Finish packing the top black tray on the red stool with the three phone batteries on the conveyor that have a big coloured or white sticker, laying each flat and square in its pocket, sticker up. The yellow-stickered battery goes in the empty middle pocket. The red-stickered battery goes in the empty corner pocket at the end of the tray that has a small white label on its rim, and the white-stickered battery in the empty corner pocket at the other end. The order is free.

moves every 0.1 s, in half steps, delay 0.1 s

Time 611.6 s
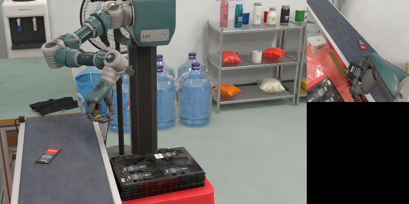C521 R454656621510599488428499430025t516519607i517574608m506544565r490542558l479541553e400613692

R575506536500460502500
R575510536502460502500e505502497
R575516536503460504500e509502494
R574522532503460504500
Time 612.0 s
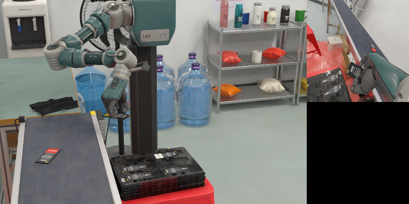C521 R471657630511599492454498411026t517519607i517575608m506545564r490543557l478541551e403615690

R573528530502462502500m500500499r500500499l500501500
R573534528500460502500
R569542527501460504500
R566548523503460504500
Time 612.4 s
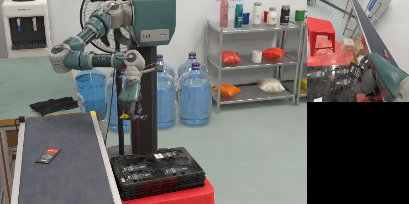C521 R486663636510599496480498402026t517519607i517575608m506545563r490543556l478542551e407619689

R563552520502462502500e519512494
R563554518500462502500
R560558516500460502500
R558560517500460502500
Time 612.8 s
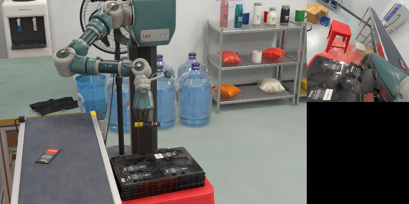C521 R499673641508600500507499400026t517519607i517575608m506545563r490543556l478542551e412622687

R558562515500464502500
R562572516500476502500
R569582519502488500500
R560592516e554546505
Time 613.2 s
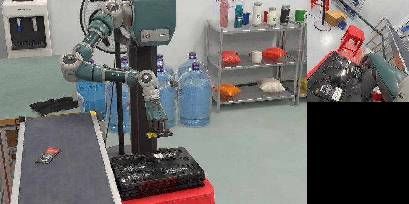C521 R509684644507600502528500404026t517519607i517575608m506545563r490543556l478542551e418627687

R545596511500500500500e547542511
R526586507e533536514
R515568503e519528514
R506540501e506514511
